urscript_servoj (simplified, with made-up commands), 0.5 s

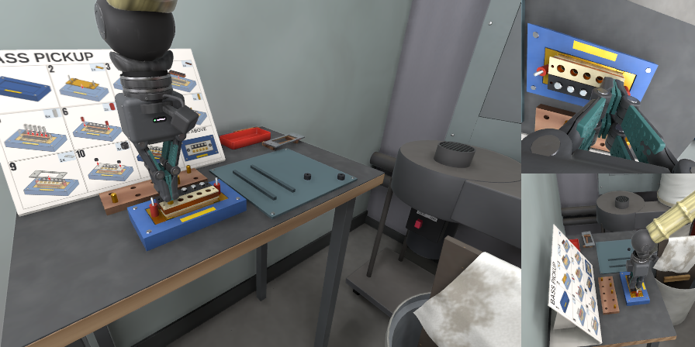R joints 141 -5 -10 93 12 -48 2, 811 -274 64, 3 -2 -100, 25 97 -1, 0. Torso joints 499. Camera 455 -71 274, 55 -71 -44, -79 -62 1
servoj([2.4685, -0.0796, -0.1761, 1.6195, 0.2105, -0.8392, 0.0282])
rq_move(255)
set_torso([0.499])

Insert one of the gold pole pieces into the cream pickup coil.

servoj([2.4514, -0.0778, -0.1736, 1.6231, 0.2124, -0.8149, 0.0277])
set_torso([0.498])
